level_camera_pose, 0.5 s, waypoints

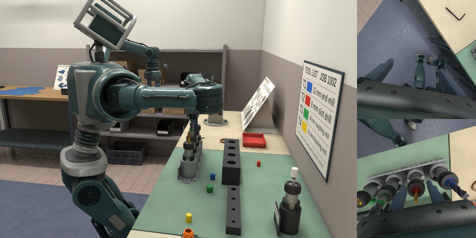R 66 375 1143, 0 100 0, 19 0 98, 50. L -133 282 1506, 0 100 0, 43 0 -90, 110. Base. Camera 512, 0 27 96, 100 0 0
R516594536500600500519500598050 L467570627500600500543500410110 B500500500

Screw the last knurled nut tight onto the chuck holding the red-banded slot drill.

R517594536500600500424500566050
